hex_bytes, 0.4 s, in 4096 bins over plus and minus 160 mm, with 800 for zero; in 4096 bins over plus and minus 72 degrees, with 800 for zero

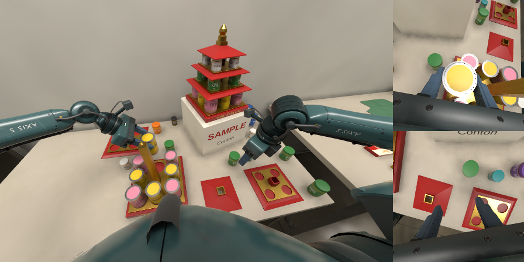R 181 380 268, -11 98 14, 77 -1 64, 63. L -181 376 336, 64 75 17, 26 0 -96, 52. Base. Head -10 44. Camera 1290, 0 69 72, 100 0 0

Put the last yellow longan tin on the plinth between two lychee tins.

8008008008008008006D674E92B9217BF804850A05800800800800800
